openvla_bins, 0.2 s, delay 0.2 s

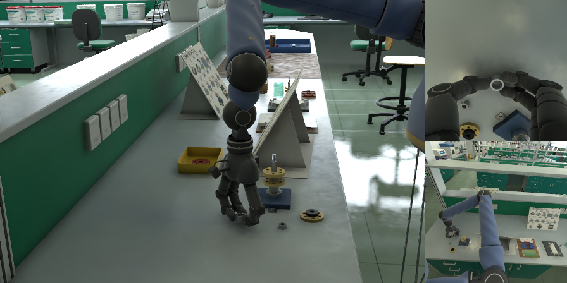R 70 189 1316, 3 95 30, -51 -24 83, 16, tips 0 -21 158, 15 17 160, -15 18 160. Camera 590, -3 -95 -30

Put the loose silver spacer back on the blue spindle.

128 97 120 128 128 128 2 128 128 128 128 128 128 128 128 128
